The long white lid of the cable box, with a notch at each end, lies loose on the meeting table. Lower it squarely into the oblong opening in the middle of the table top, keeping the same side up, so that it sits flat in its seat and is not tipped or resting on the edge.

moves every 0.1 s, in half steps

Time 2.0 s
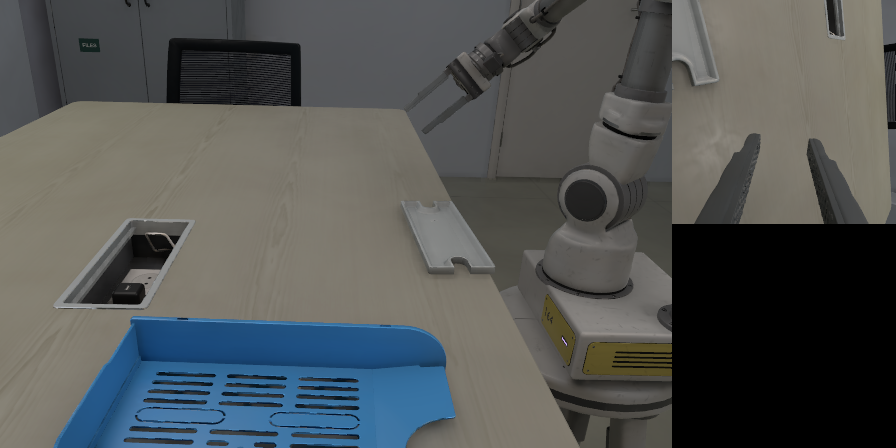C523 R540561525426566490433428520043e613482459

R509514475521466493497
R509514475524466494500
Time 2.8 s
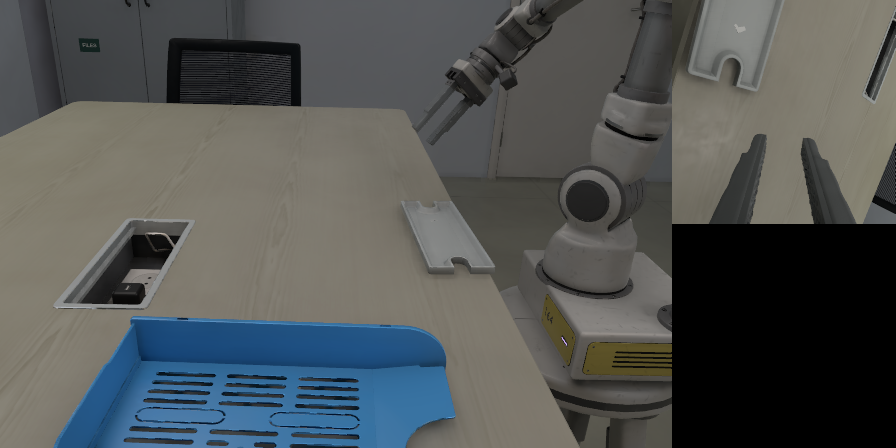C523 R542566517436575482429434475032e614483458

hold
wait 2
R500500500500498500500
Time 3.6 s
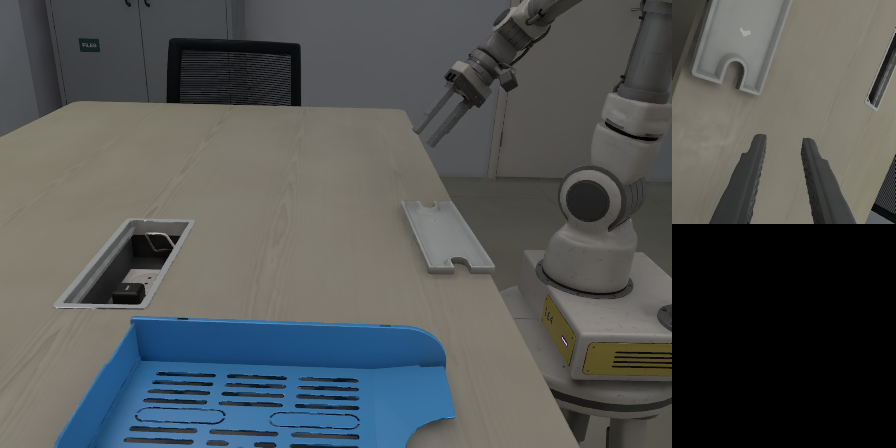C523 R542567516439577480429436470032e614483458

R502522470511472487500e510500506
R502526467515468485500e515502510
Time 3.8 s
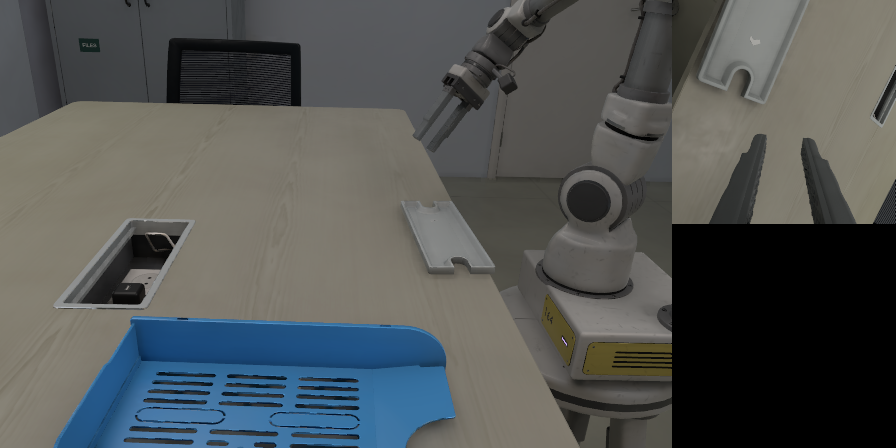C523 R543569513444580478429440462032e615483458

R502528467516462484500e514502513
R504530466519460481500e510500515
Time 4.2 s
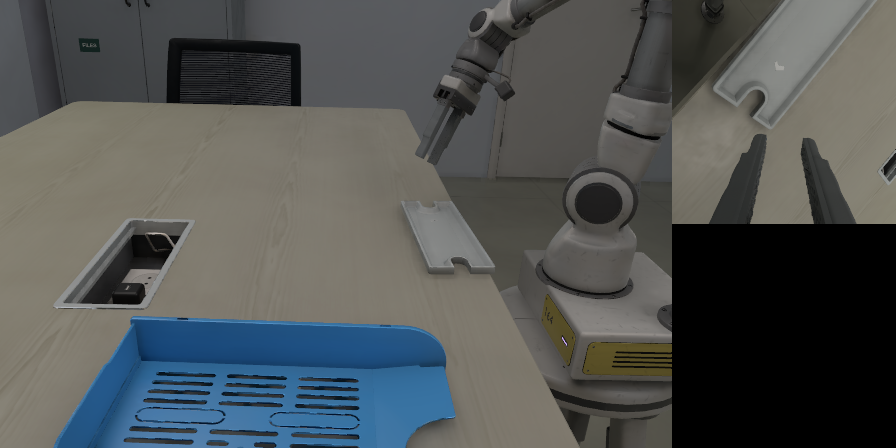C523 R543575506460589476437455437032e617483461

R507528476524450482500e509502520
R505524479525450484500e507502521
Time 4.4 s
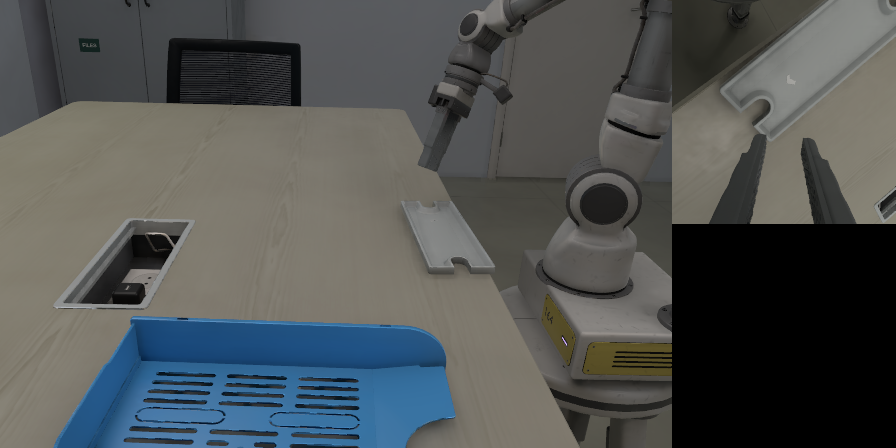C523 R544578504470593478446464424032e618483463

R500522484525450487500e505502522
R498520488526450488500e503502521
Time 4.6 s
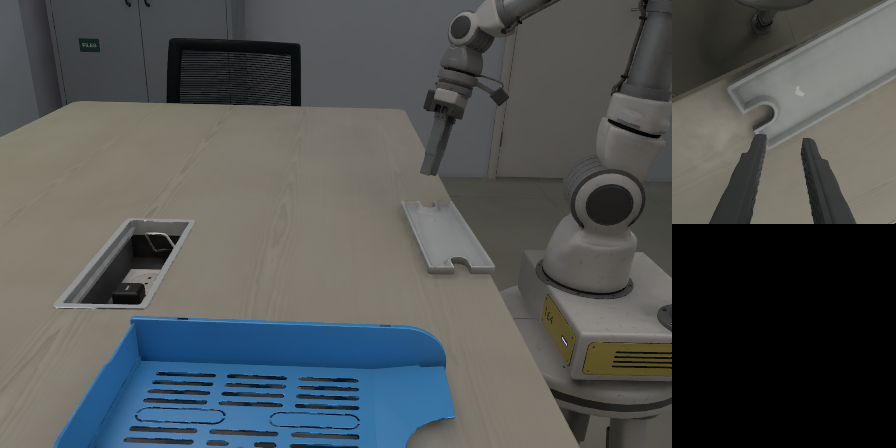C523 R544580502478596482459474413032e618483465

R497516490524454489500e503502521
R493512492523456492500e502500520
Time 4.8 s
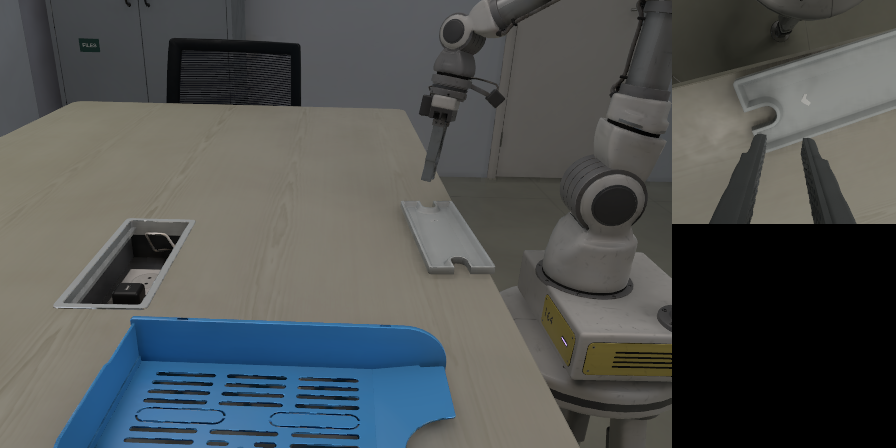C523 R544582501484598487473483405032e619483467

R490510494521460493500e499500519
R489508497518466495500e497500515
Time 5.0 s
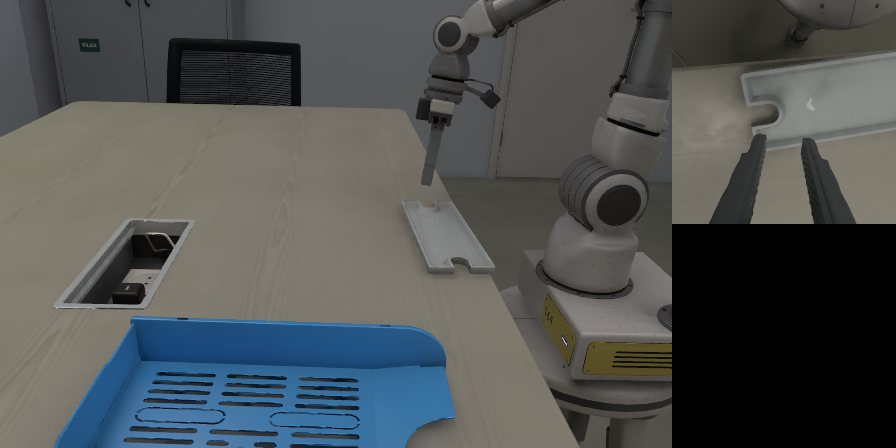C523 R543583500488599492487490401032e619483469

R489504497516472496500e498502513
R492502498511478496500e500502512
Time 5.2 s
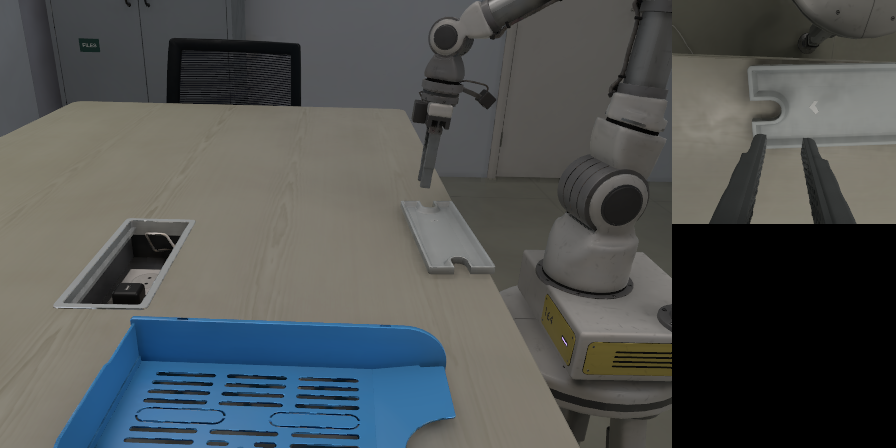C523 R542583500490599496497496400032e618483470

R492502498508482498500
R496502500504490500500
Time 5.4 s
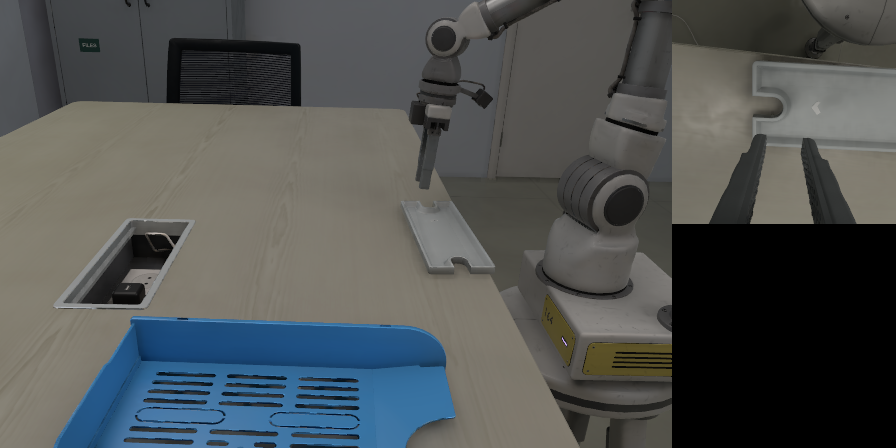C523 R541584500491600499503499400032e618483471

hold
hold
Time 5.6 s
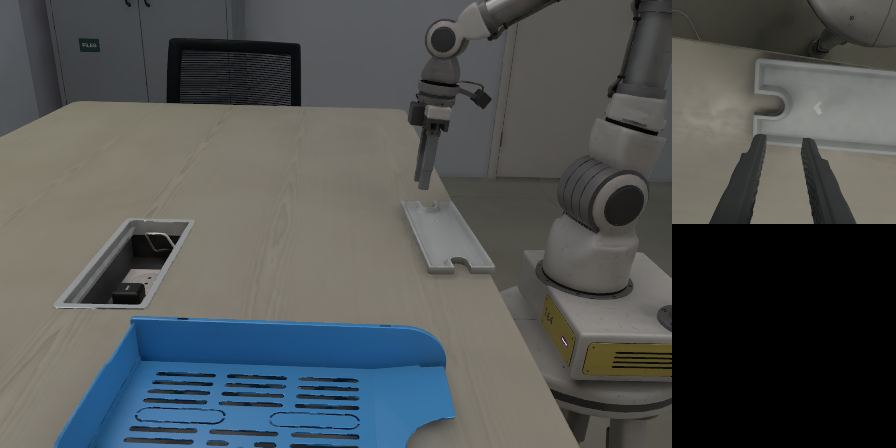C523 R541584500491600499505500400032e618483471

R507508501500500504494
R513518500500500512500
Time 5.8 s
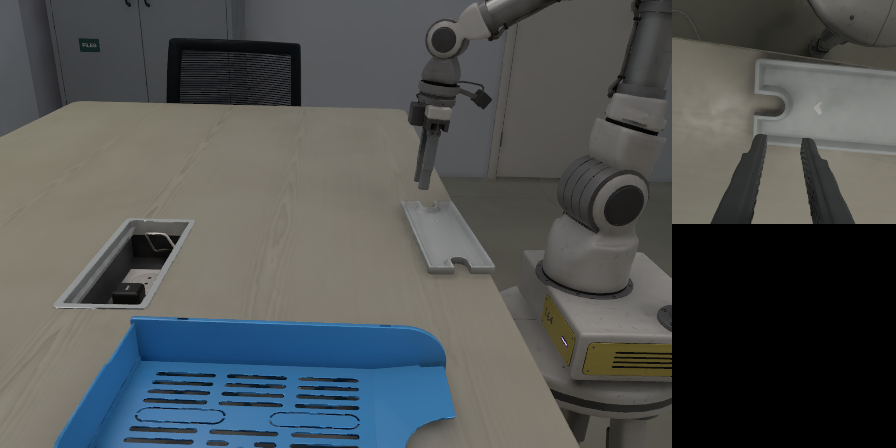C523 R541584500490600500505500400026e619484472

R518526499500500516500
R518528499499500519500
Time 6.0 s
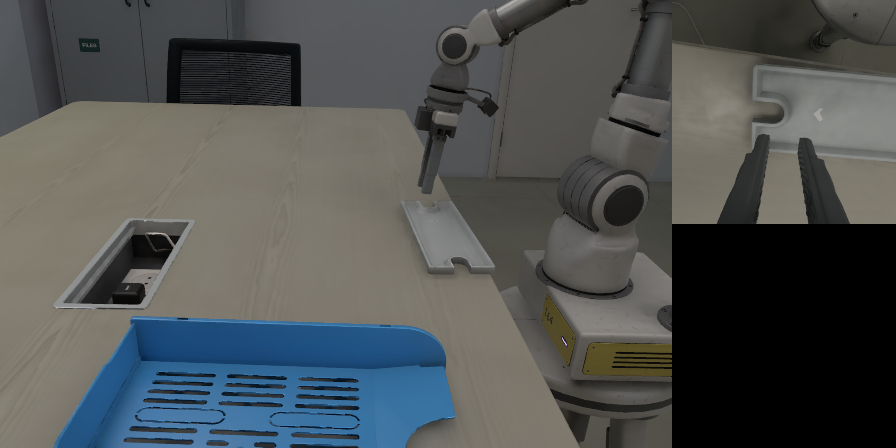C523 R543587500485599499505500400026e623484472

R516530500499500519500
R512530500500500516500
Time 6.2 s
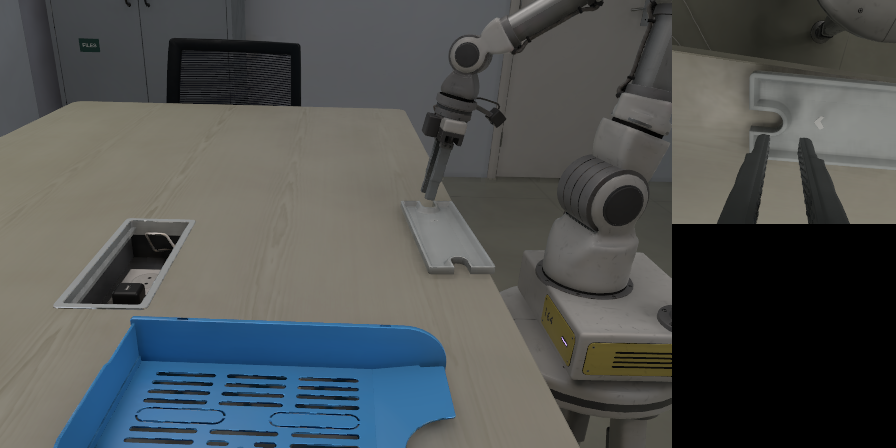C523 R545590500478598499505500400026e628486473

R507528501500500509500
R504524500
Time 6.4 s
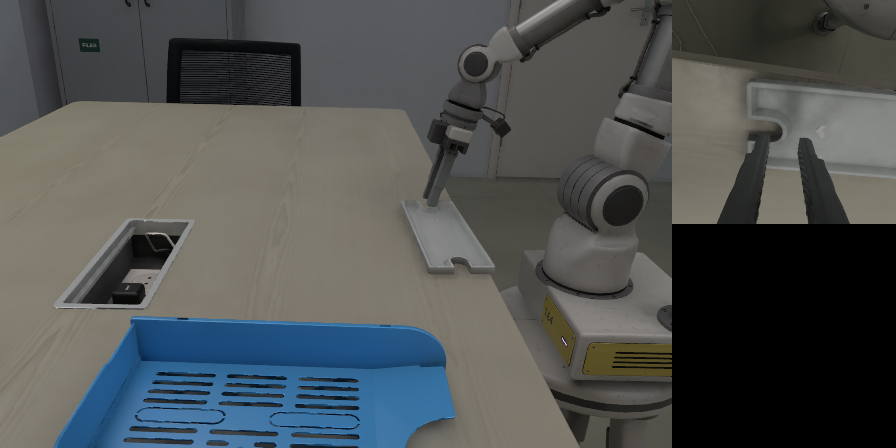C523 R545592500475597499505500400026e629486473

R503520501
R500518500
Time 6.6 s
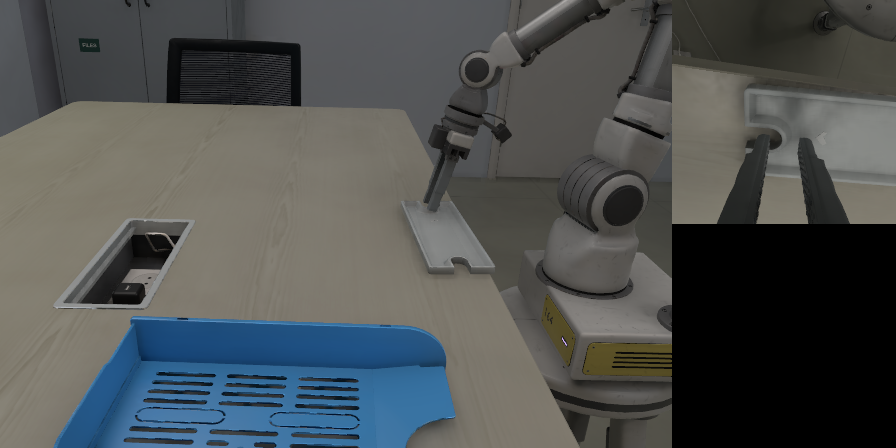C523 R546595500474597499505500400026e628486474

R500514500
hold
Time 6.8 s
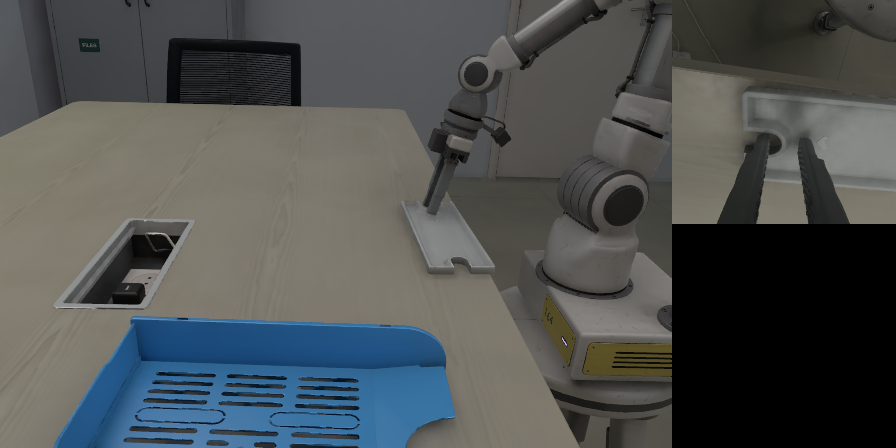C523 R546596500475597499505500400026e626485474

R500504500
hold
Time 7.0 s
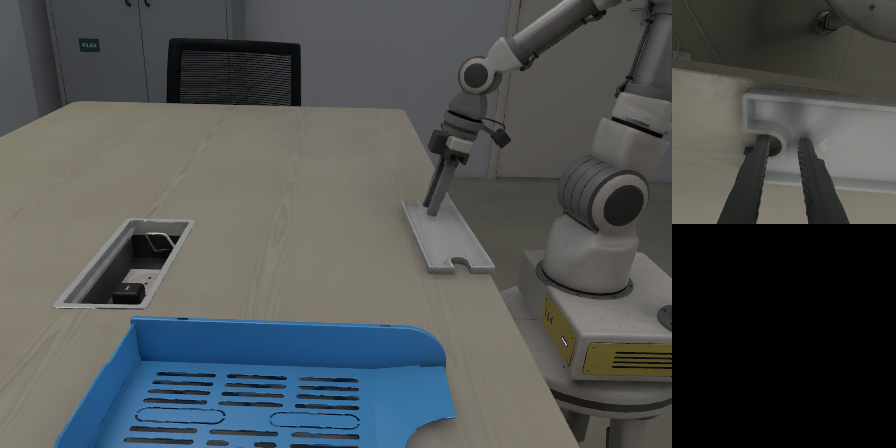C523 R546596500475597499505500400026e626485474

R500502500500500500474
hold
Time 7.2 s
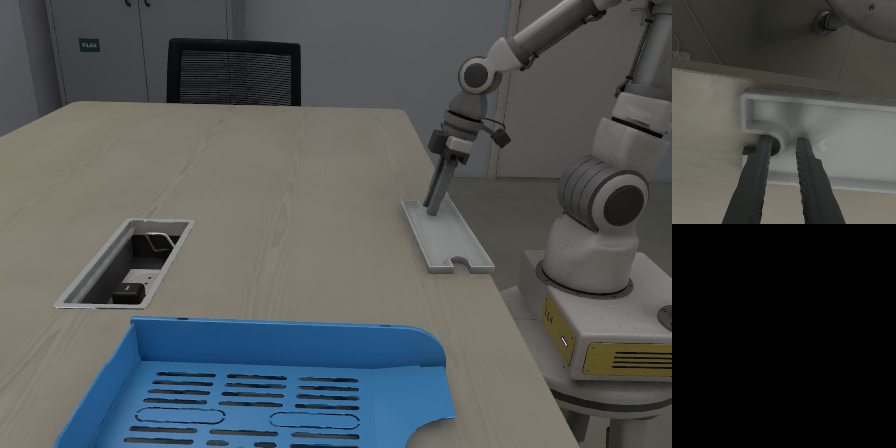C523 R546596500474597499505500400015e626485474

hold
hold
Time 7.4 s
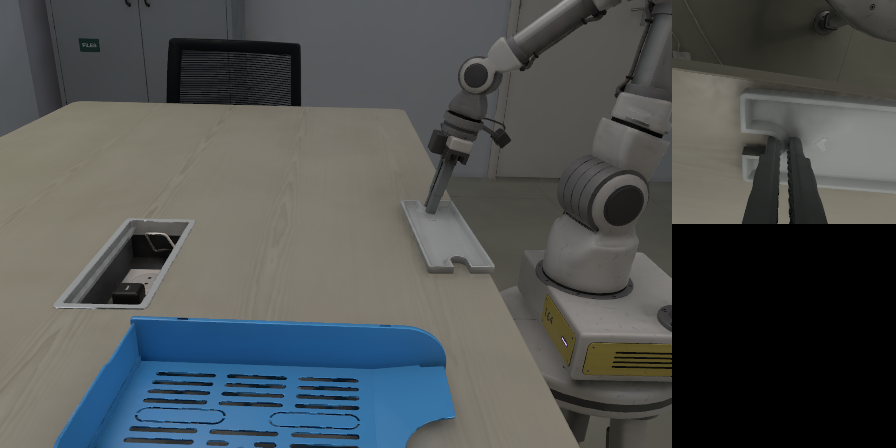C523 R546596500474597499505500400006e626485474

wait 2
R500498500
R500490500
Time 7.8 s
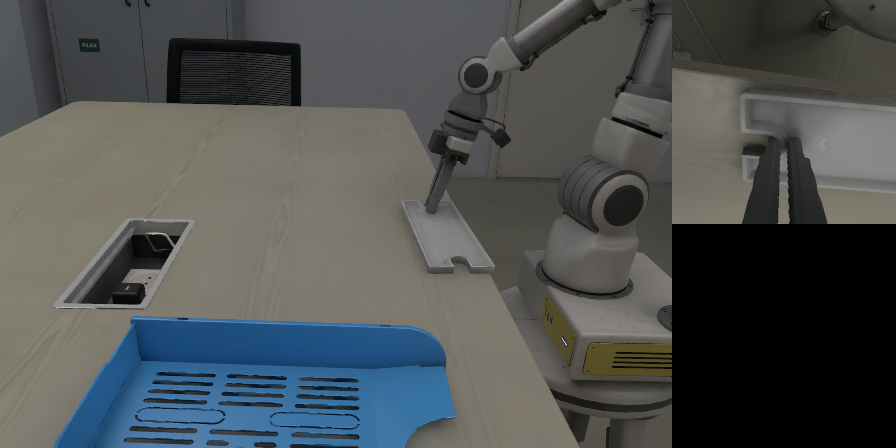C523 R546596500474597499505500400006e626485474

R497478499
R495466498
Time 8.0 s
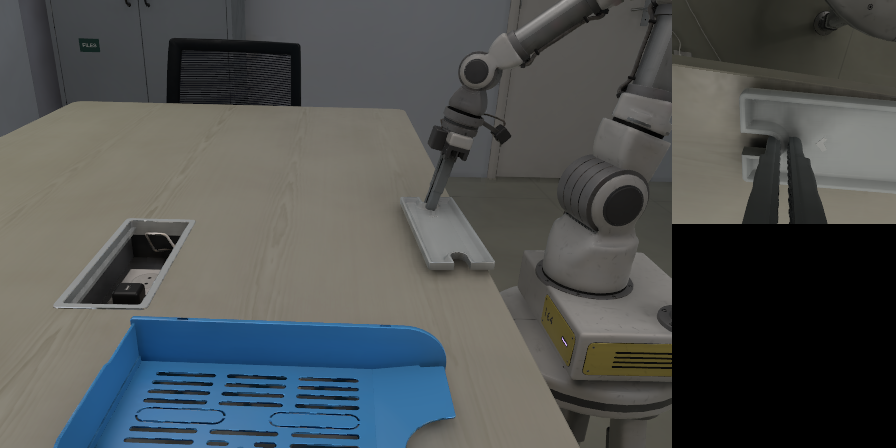C523 R545594500475597499505501400006e627486473

R495468498
hold
